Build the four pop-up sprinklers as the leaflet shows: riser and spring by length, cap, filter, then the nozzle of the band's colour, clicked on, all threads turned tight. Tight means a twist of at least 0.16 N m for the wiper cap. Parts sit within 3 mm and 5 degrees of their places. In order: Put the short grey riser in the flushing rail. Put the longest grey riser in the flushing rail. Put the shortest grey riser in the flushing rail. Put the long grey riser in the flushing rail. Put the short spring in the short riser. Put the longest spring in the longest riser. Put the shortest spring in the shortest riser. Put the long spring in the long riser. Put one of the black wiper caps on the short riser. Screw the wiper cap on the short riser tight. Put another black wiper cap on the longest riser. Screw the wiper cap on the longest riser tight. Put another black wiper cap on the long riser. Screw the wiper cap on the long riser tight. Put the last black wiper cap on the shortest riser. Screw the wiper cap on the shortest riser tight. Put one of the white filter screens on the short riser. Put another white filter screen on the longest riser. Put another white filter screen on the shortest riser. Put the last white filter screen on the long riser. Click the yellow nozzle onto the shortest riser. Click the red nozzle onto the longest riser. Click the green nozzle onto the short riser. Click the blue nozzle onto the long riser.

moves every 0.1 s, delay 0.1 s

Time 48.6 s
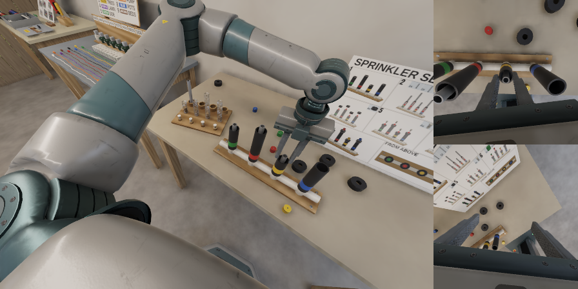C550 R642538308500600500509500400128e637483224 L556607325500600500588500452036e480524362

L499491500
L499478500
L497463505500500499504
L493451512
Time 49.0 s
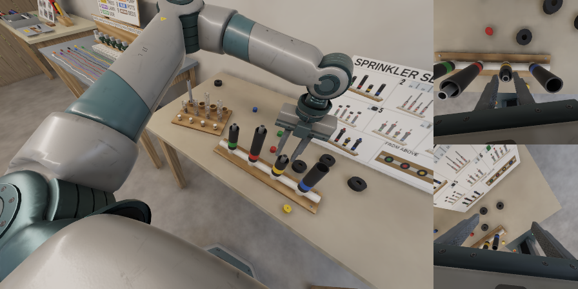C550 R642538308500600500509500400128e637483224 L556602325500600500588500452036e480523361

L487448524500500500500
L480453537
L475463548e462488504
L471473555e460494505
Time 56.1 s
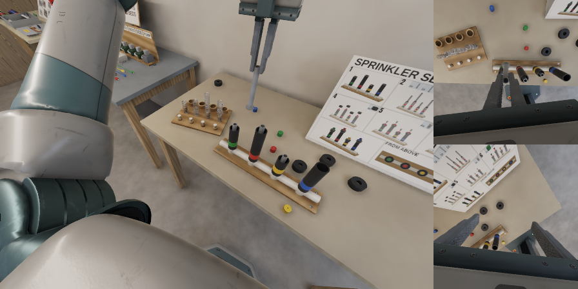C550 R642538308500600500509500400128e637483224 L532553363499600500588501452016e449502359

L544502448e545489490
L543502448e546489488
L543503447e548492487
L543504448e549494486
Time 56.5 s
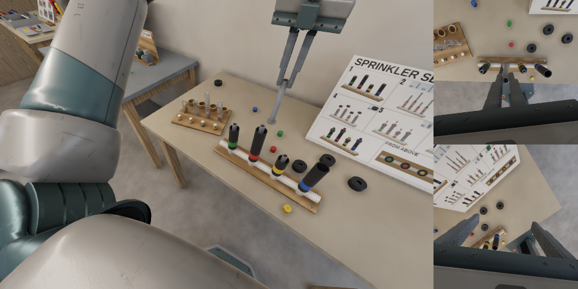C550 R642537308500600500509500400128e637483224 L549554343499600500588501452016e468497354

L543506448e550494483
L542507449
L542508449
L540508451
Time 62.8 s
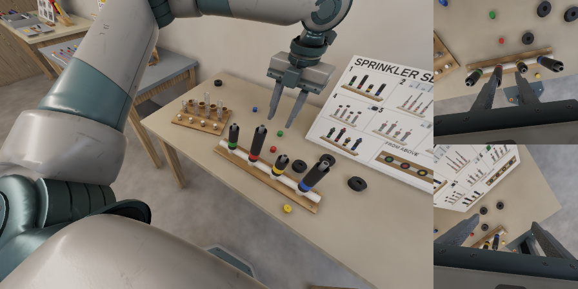C550 R642537308500600500509500400128e637483224 L543579344500600499572499431046e457511362

L452506548501510500500
L452508548500510500500e452518505
L452509548500510501500e455516502
L453509547500510501500e458515500
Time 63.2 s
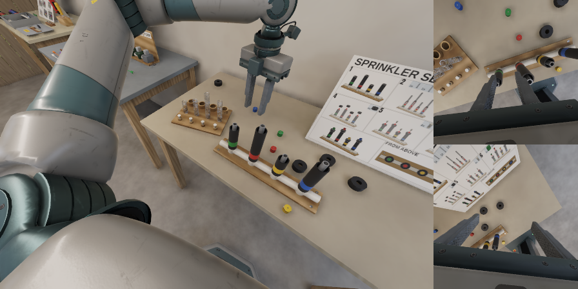C550 R642537308500600500509500400128e637483224 L527582361501600500563499423046e440517364

L453511547501510501500e460517499
L453512547501510500500e462517498
L453513547501510500500
L454513547501510500500
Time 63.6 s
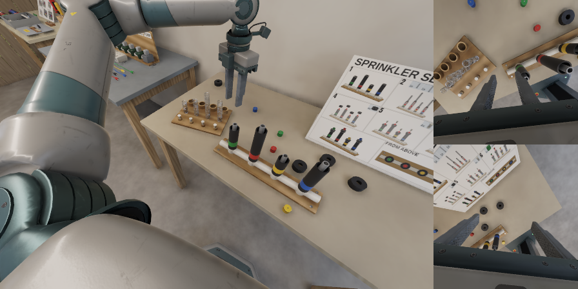C550 R642537308500600500509500400128e637483224 L514585375500600499555499416046e429522364

L454515547501510500500
L454516547501510500500
L454518546501510500500e478515496
L455520545501510501500e482513496
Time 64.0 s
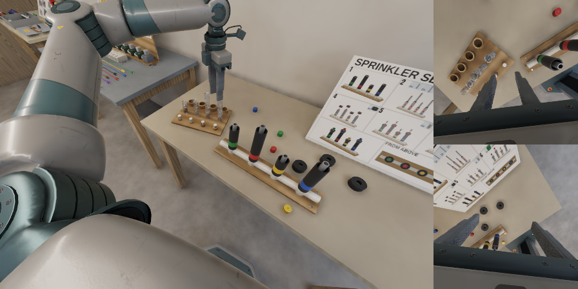C550 R642538308500600500509500400128e637483223 L498590392501600500544499410046e418528363

L456523544501510501500e486513497
L457526544501510501500
L461531539501510500500
L467536533501510500500
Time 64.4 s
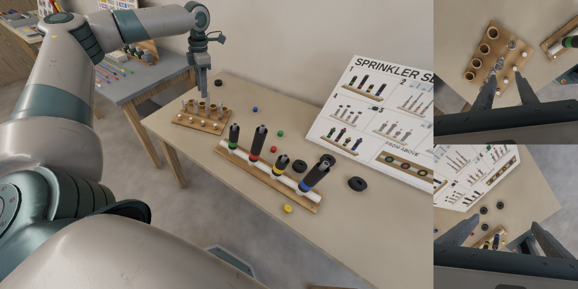C550 R642537308500600500509500400128e637483224 L483598408500600499533499406046e411533361

L477538523501508500500
L488535512
L496526504
L499515500
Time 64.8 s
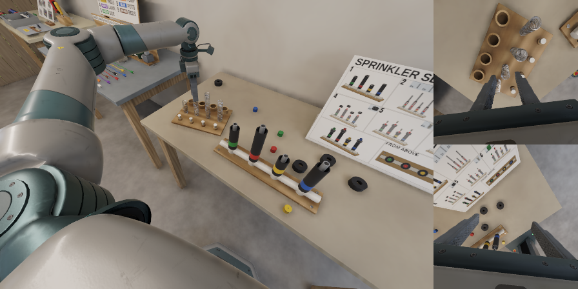C550 R642537308500600500509500400128e637483223 L474611417500600499523499403046e409539361

L500505499
hold
hold
hold
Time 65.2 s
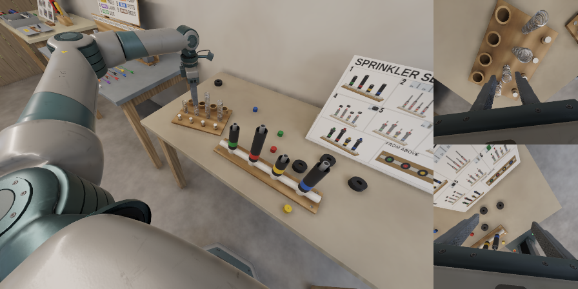C550 R642537308500600500509500400128e637483223 L474615417500600500523500403046e409541361

hold
L501498498
L502498498
hold
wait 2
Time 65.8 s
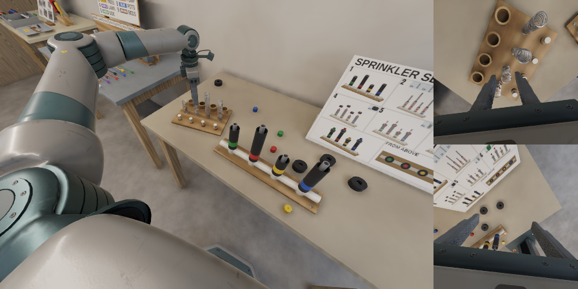C550 R642537308500600500509500400128e637483224 L474615417500600500523500403046e409541361

L500499498500500500460
L500499498500500500460
L500499498500500500462
hold
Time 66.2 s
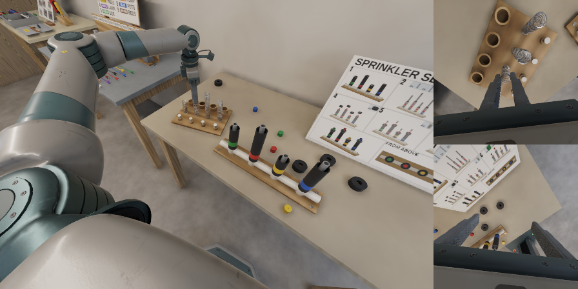C550 R642537308500600500509500400128e637483224 L474615417500600500523500403024e409541361

L500497499
L500487499e504491501
L500473499
L500459498
L500452496500498500500
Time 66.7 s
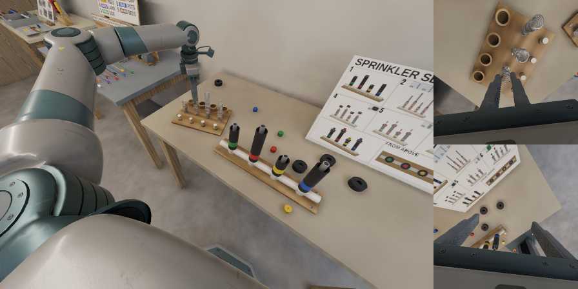C550 R642537308500600500509500400128e637483223 L474608417500600500523500403024e409538361

L502452485500494500500
L504456472500489500500
L508461457500485500500
L511465447499482500500e489483492
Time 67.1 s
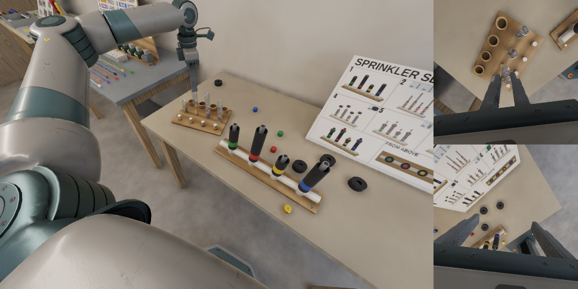C550 R642537308500600500509500400128e637483223 L475594412500600501531501405024e408533360

L516470442499481500500
L520473440499481500500
L525476440498481500500
L529477441498481500500
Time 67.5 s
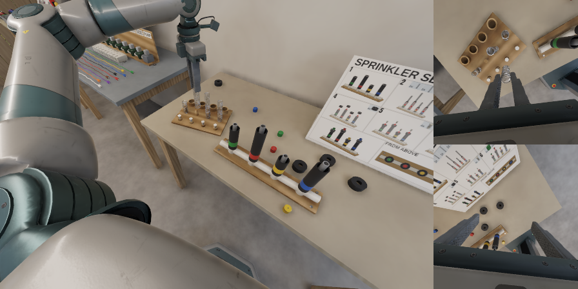C550 R642537308500600500509500400128e637483224 L481584393500600502551501414024e403528357

L534479444498481500500e519481504
L538481446499481500500e525477505
L543483448499481500500
L546484451499481500500
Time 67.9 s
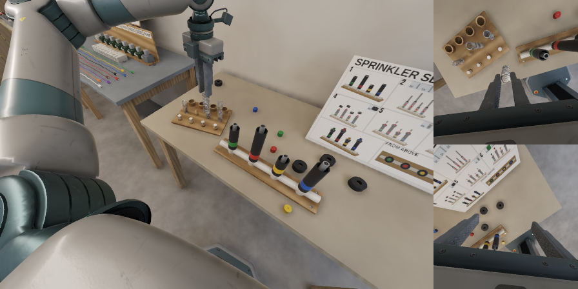C550 R642537308500600500509500400128e637483224 L492577374500600501569501428024e408521357

L550486455499482500500
L551488460499482499500
L545493467499485499500e544482505
L535497476500488499500
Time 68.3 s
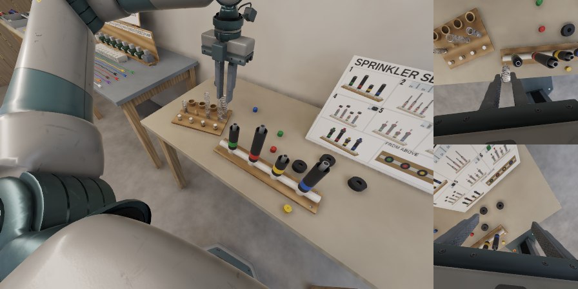C550 R642538308500600500509500400128e637483224 L509573359500600500583501445024e422514360

L521499485500493499500
hold
hold
hold
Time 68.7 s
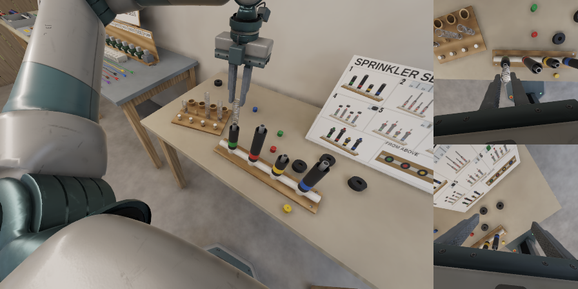C550 R642537308500600500509500400128e637483224 L516572354500600500588500452024e431509361

hold
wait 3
L499500500
hold
hold
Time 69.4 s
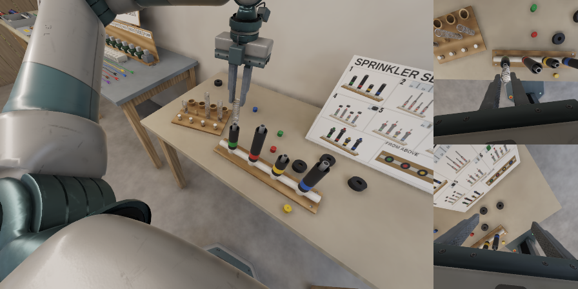C550 R642537308500600500509500400128e637483224 L516572355500600500588500452024e431510361

hold
L500503503
L502506505
L502509505
L501508503
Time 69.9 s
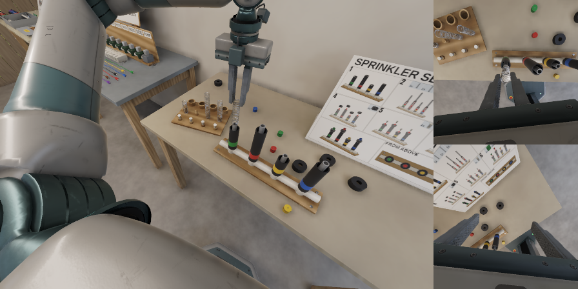C550 R642537308500600500509500400128e637483224 L517574356500600500588500452024e432511361

hold
L499502499
hold
hold
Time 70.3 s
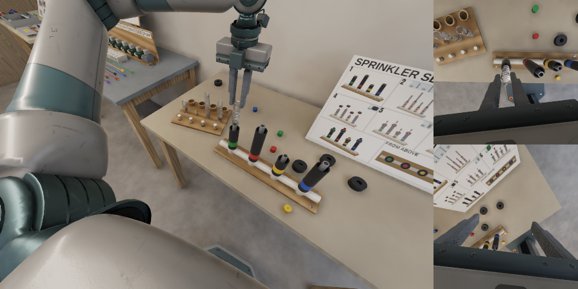C550 R642537308500600500509500400128e637483224 L517576356500600500588500452024e432512361

hold
L499509499
L499520499
L499533499
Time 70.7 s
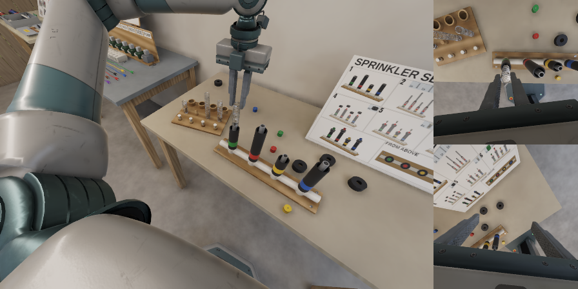C550 R642537308500600500509500400128e637483224 L517577356500600500588500452024e432512362

L500540500
L499544500e503521507
L499544499
L499537499
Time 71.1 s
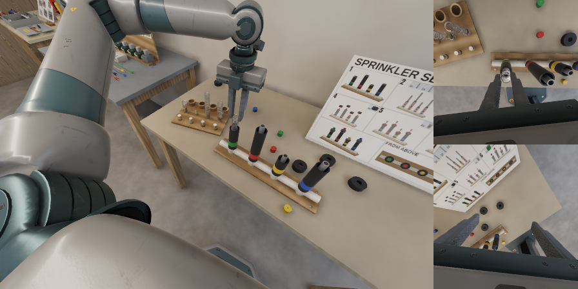C550 R642537308500600500509500400128e637483224 L517591356500600500588500452024e432519364

L499529498500500500500
L499517499
hold
hold
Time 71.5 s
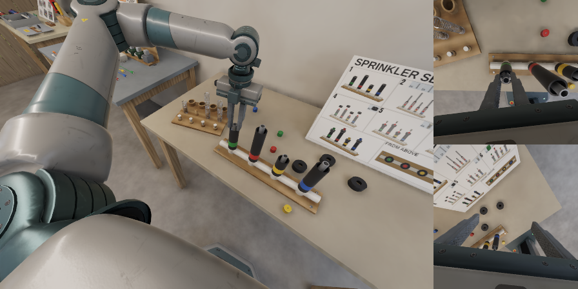C550 R642538308500600500509500400128e637483224 L517601356500600500588500452024e433525365

hold
L500499499500500500516
hold
hold
hold
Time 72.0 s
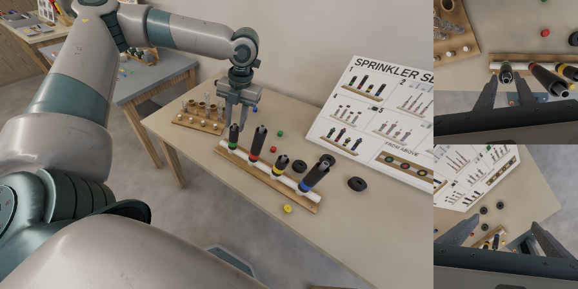C550 R642538308500600500509500400128e637483224 L517601356500600500588500452040e433525366

L499497499
L499488499
L498478500
L496475506
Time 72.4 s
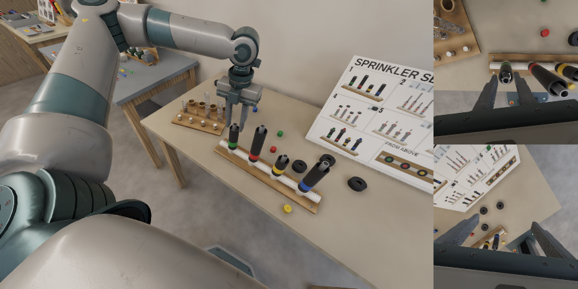C550 R642538308500600500509500400128e637483224 L517601356500600500588500452040e433524365

L492479514500500500506
L485487527
L478493540e481504497
L473497550e477505496
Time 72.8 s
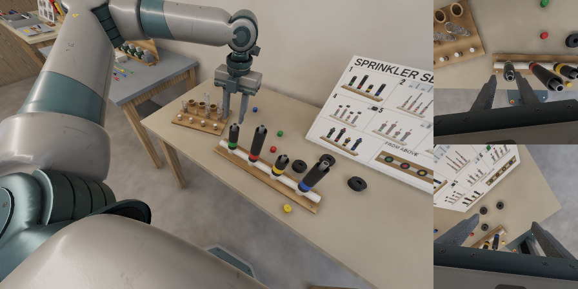C550 R642538308500600500509500400128e637483224 L515593361500600500588500452046e430522364

L471499555
L470500557
L470502557
L470504557
